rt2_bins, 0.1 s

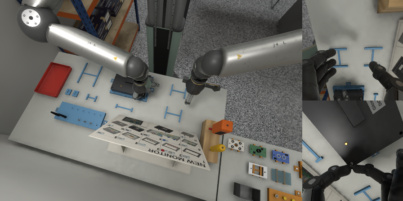R 358 -2 65, -2 0 -100, -86 50 2, 3, tips 0 -12 129, 23 91 139, 0 8 131, -23 89 139. L 330 226 129, -1 0 -100, 99 -11 -1, 69, tips 0 44 145, 23 -43 147, 0 -43 147, -23 -43 147. Base. Camera 642 134 789, -33 -11 -94, -27 96 -2

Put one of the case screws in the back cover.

0 128 127 127 128 128 128 255 128 128 128 128 128 128 128 128 128 128 128 128 128 128 128 128 128 128 115 128 128 128 128 128 128 128 128 128 128 128 128 128 128 128
